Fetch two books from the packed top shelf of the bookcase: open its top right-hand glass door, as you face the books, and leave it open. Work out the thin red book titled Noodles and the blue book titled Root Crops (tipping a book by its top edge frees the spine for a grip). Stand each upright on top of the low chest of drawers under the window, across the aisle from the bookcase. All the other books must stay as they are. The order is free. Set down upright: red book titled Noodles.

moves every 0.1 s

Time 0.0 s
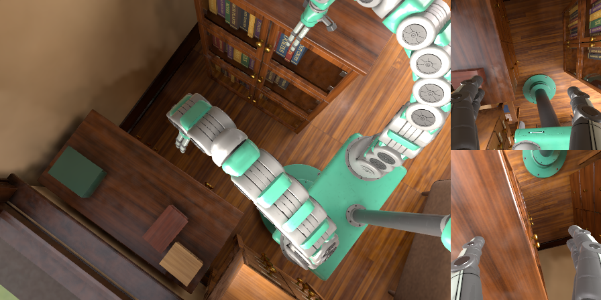C581 R559739390500600500428500431126t500425646i512574647m488574647e603658346 L467751303500600500572500569126t500575645i512426647m488426647e511665261

Lt500499500i500501500m500501500
R499500499500499500500 L503503504502500498500t500494500i500506500m500506500
R498500496500497500500 L508507511505499496500t500488500i500512500m500512500
R497499493500495500500 L514511520508498493500t500488500i500512500m500512500
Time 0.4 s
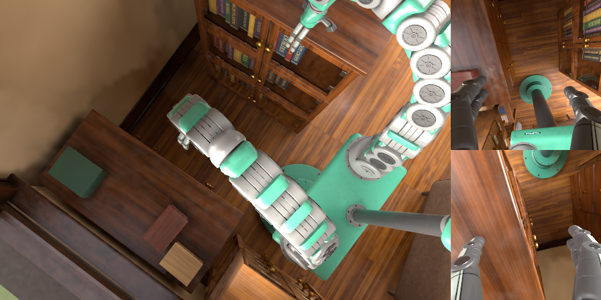C581 R559739389500600500430500429126t500425646i512574647m488574647e603658346 L469753306504600505572494570115t500567646i512434647m488434647e510665260

R496499491500494500500 L519515527512497491500t500490500i500511500m500511500
R495500489500492500500 L522517530514497489500t500493500i500511500m500511500
R494500487500491500500 L523517532515497489500t500495500i500511500m500511500
R494500486500490500500 L523518533515497489500t500495500i500511500m500511500
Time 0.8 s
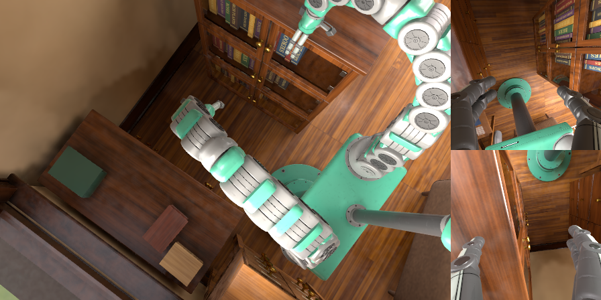C581 R557739384500600500439500421126t500425646i512574647m488574647e603657343 L479760320519595525566469569093t500558646i512447647m488447647e504670258

R494500486500489500500 L524519532515497488500t500494500i500511500m500511500
R493500485500489500500 L524519533515497488500t500493500i500511500m500511500
R493499485499490500500 L523518533516497489500t500492500i500511500m500511500
R493499485499490500500 L524518533516496489500t500491500i500505500m500505500
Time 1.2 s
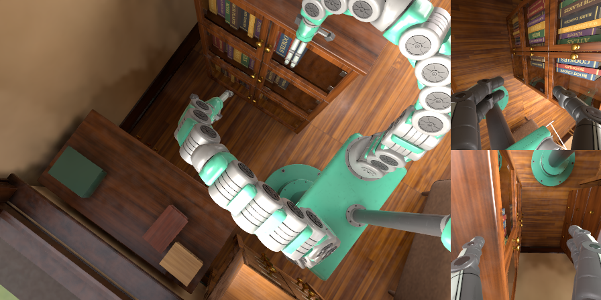C581 R554739377500600500452500412126t500425646i512574647m488574647e603657340 L489768335532583546555444562073t500550646i512460647m488460647e497679256

R493499485500489500500 L524519533515496488500t500491500i500505500m500505500
R494499486500489500500 L524518533515497488500t500491500i500504500m500504500
R493499486500490500500 L524518533516497489500t500491500
R493499486500490500500 L524518533516496489500t500497499i500506499m500506499
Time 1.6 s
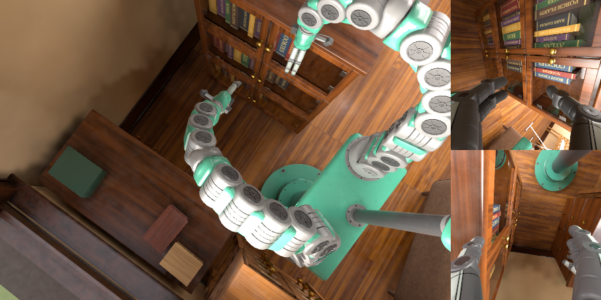C581 R551739371500600500467501406126t500425646i512574647m488574647e602656336 L499776350542564564541423549059t500540646i512464647m488464647e490695256

R493499486500490500500 L525519532515497489500t500486498i500513498m500513498
R494499486499490500500 L524519533515497489500t500498500i500501500m500501500
R494500485499489500500 L525520533515496488500i500496500m500497500e495555510
R493500486500489500500 L524520534515496488500i500493501m500493501e499553516
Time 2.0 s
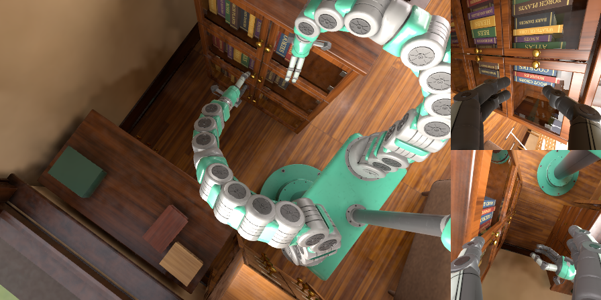C581 R548738364500600500483500401126t500425646i512574647m488574647e602655334 L510784365548541578524409533051t500536646i512467646m488467646e485717259

R493500486500490500500 L524519534515496489500e504551521
R495500488500492500500 L523519533515496489500e507548525
R496500490500493500500 L523519532515496489500e510544531
R497500491499494500500 L518516527512497491500e511536529
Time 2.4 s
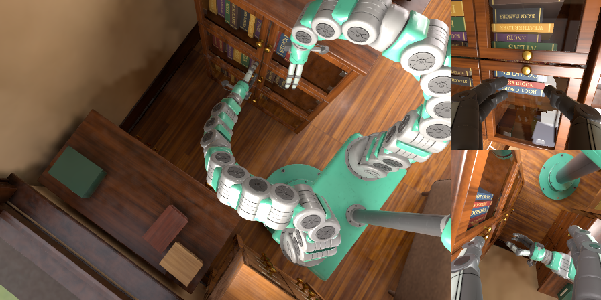C581 R546738359500600501495501400126t500425646i512574647m488574647e601655331 L520791380549515586508401513055t500537646i512464647m488464647e488737270

R498500493499495500500 L514511520509498494500e510527523
R498500497 L508508512506498496500e507517514
R499500499
hold
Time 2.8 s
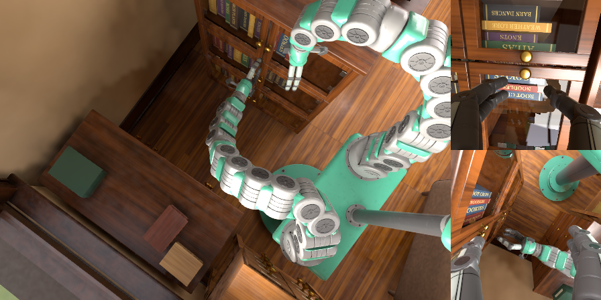C581 R546738358500600500498500400126t500425646i512574647m488574647e601655330 L523794384548507588503400506055t500537646i512464647m488464647e491745278

hold
L502500502t500499500i500501500m500501500
R500501500 L507501510t500495500i500505500m500505500
R500502500 L512501520e511497524
R500503500 L516502528t500495500i500505500m500505500e515495534
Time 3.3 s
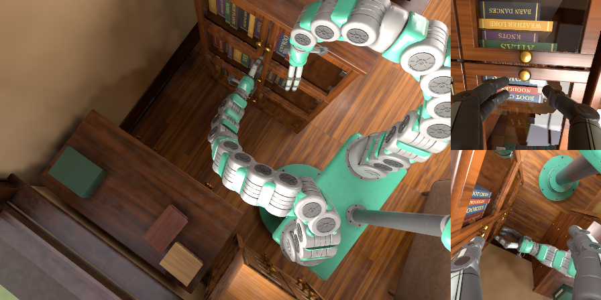C581 R546738358500600500498500400126t500425646i512574647m488574647e601655331 L525794389548507587503400506049t500534646i512467647m488467647e493744283

R500503500 L517503531t500494500i500505500m500505500e518496537
R501503500 L516502526t500494500i500505500m500505500e518499529
R501503500 L512501520t500494500i500505500m500505500
R500503500 L508501516t500494500i500505500m500505500
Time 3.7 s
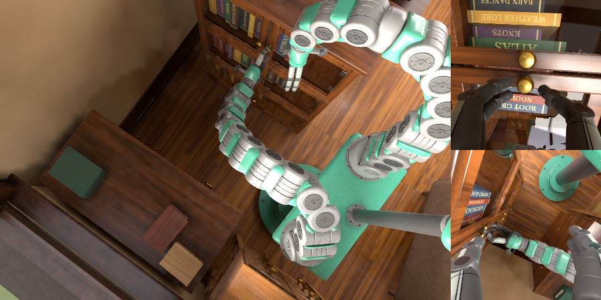C581 R546740358500600500498500400126t500425646i512574647m488574647e601656331 L532795400548507587503400506037t500527646i512473647m488473647e501744296

R500503500 L507501514t500494500i500505500m500505500
R500503500 L505501508500499500500t500494500i500505500m500505500
R501503501 Lt500494500i500505500m500505500
R500503501 L500500500t500494500i500505500m500505500
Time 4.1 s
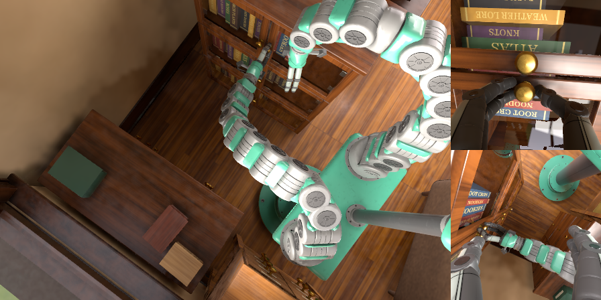C581 R546741358500600500498500400126t500425646i512574647m488574647e600656331 L534795404548507588503400506025t500520646i512478647m488478647e504744299

R500503500 Lt500494500i500505500m500505500
R500503500 Lt500494500i500505500m500505500
R500503500 Lt500499500i500505500m500505500
R500503500 Lt500500499i500505500m500505500
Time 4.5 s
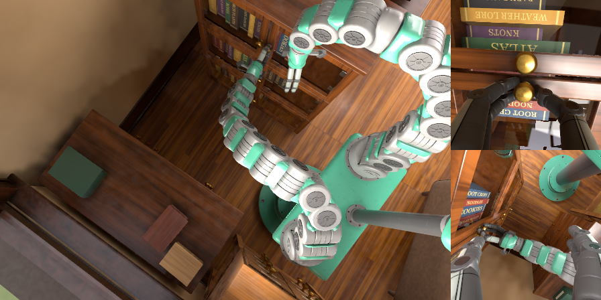C581 R546743358500600500498500400126t500425646i512574647m488574647e600657331 L534795404547507588503400506015t500516646i512483647m488484647e504744299

R500503500 L501501501i500501500m500505500
R500503501 Lm500506500
R500503501 L500500500m500506500
R500502500 L498500496t500493498i500506498m500505498
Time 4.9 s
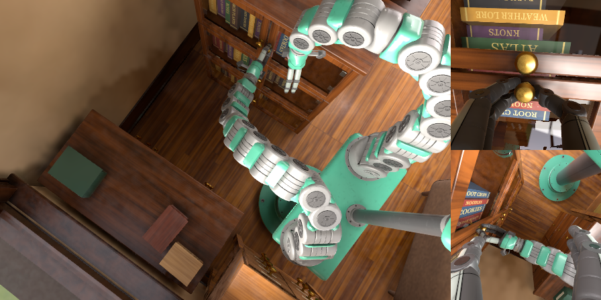C581 R546744358500600500498500400126t500425646i512574647m488574647e600657332 L534795404547507588503400506014t500517646i512484647m488488647e504744299

R500502500500499500500 L495500491500501500500t500480491i500516493m500513493
R500503500 L490500482t500470484i500524489m500520489
R500504500 L486500473500502500500t500468481i500526487m500523487
R500503500 L483501466t500471482i500524488
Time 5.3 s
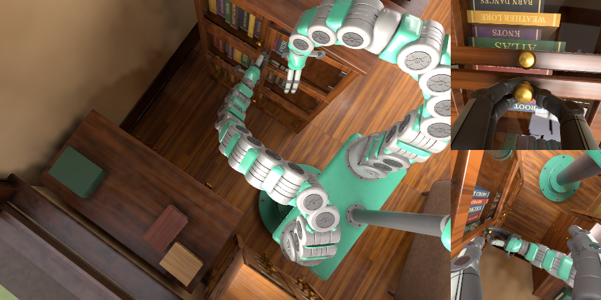C581 R546745358500600500499500400126t500425646i512574647m488574647e600657332 L530795397549506587503400506004t500512643i512489645m488492645e498744293

R500503500 L483501460500503501500t500472483
R500503500 L484501457500504500500i500523489m500522488
R500504500 L486501456500504500500i500522490
R500509500 L488501456500505500500
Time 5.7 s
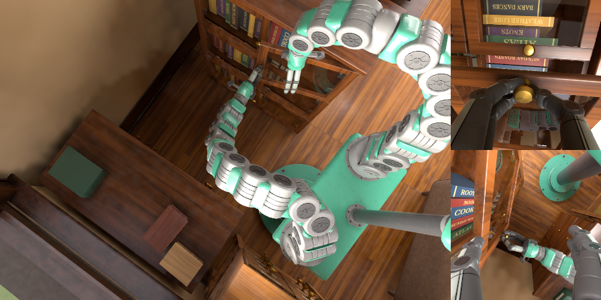C581 R546747359500600500499500400126t500425646i512574647m488574647e600658332 L524795379550507586503400506005t500512644i512489644m488491647e487743277

R501515499 L491501457i500522491m500524485
R501521499 L493501465500505500500
R500524500 L495500475i500520493
R499520501 L497500487501504501500
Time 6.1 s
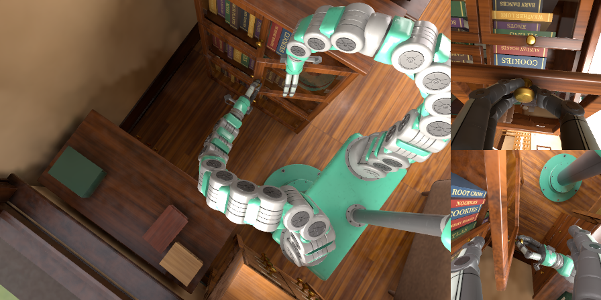C581 R546755358500600500499500400126t500425646i512574647m488574647e599661334 L522795365553507585502400507006t500512644i512490642m488489647e480742264

R501515500 L498500495i500519495
R501509500
R500503500
Li500518496m500526484
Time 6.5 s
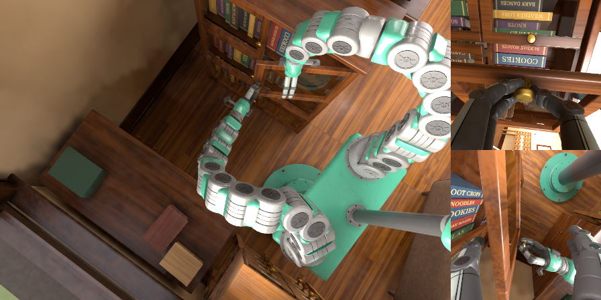C581 R546759358501600500499500400126t500425646i512574647m488574647e598663335 L522795363553507585503400507006t500513644i512490642m488489647e480742263

hold
Lt500477488i500513497m500521488
R500500499 Lt500492497i500505500m500508497
L498501499t500501500i500500501m500499500
R499500499 Li500499501
R499500498 L498501500t500502499i500497500m500499499
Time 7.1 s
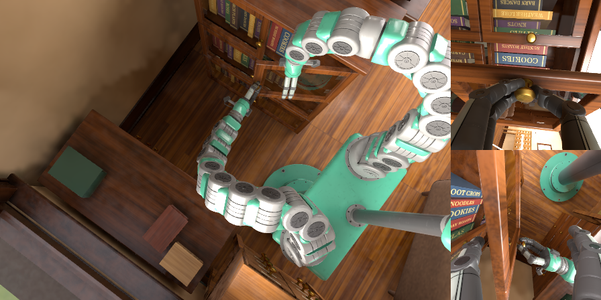C581 R546759358500600500499500400126t500425646i512574647m488574647e598662335 L522795363554507584503400507009t500515644i512491642m488487648e480742264

L498501500t500501500m500499499
R500500499 Lt500505500i500491502m500494499
R500500499 L498502499t500513501i500480504m500484498
R500500498 L498502499t500522501i500470504m500478498
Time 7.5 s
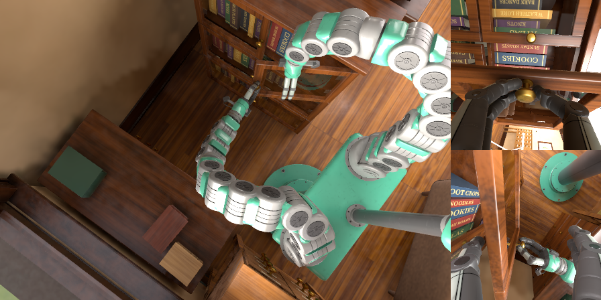C581 R546759357500600500499500400126t500425646i512574647m488574647e598662334 L521796363555507583504400506021t500520645i512483643m488481647e479742264

R500500498 L493501499t500522500i500469502m500483499
R500500497 L487501499t500510500i500485501
R499500491 L479502498t500502500i500498500m500497500
R498499482500499501500 L474503497i500506500
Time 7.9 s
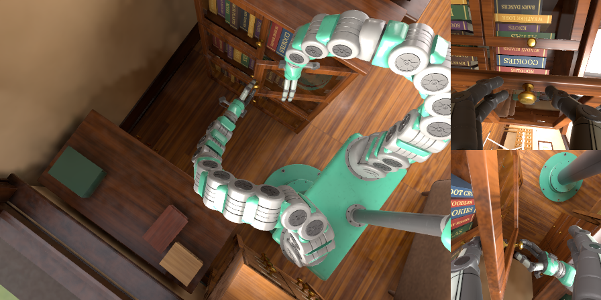C581 R546759355500600500499500400126t500425645i512574647m488574647e598662333 L516796362555507583504400506059t500538645i512458646m488465646e477742264

R499499470500497501500 L472501497498499497500t500498500i500507500
R500499459500494500500 L473500499496498494500
R503500453500493499500 L482499501494497492500
R507501451499493499500 L493497502494497490500
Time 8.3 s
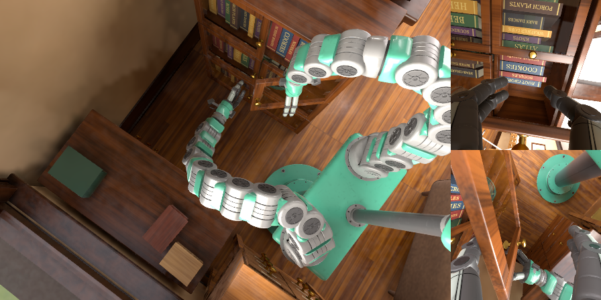C581 R546759339500600501506501400126t500424645i512574647m488574647e600660322 L505797361554508584496401512055t500537645i512465646m488465646e473741264

R510500452499493500500t500502501 L499496502493497489500
R514500452499492500500 L500497502493497490500
R518500453499492500500e519496472 L499497503493497490500
R521499455499493500500t500501500 L499497503493497490500
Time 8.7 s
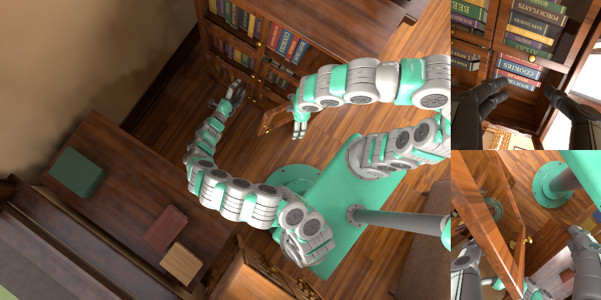C581 R552759318500600501517501402126t500425646i512574647m488574647e607658310 L505795363552508585480404521054t500537645i512465646m488465646e474740264

R526499457499493500500 L499498502493497490500
R529500459499493500500 L499498502493497490500
R530500463499493500500 L499498503493497490500
R530500468499494499500 L500497503493497490500
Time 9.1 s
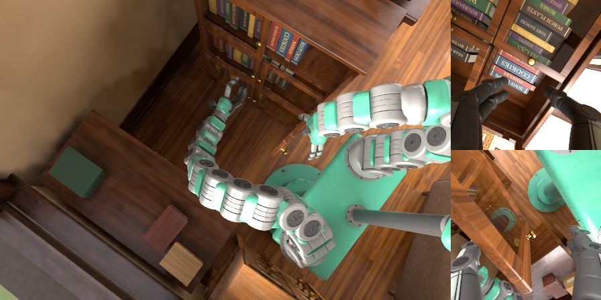C581 R565759301499600501528501404126t500425645i512574647m488574647e620657300 L504794364549509587464411529054t500537645i512465646m488465646e475738265

R527499474499495499500 L502497503493498490500
R524500480499495499500 L504498504494499490500
R521500484499496499500e518501494 L504498504494499489500
R516498487499497499500 L505498504494499489500
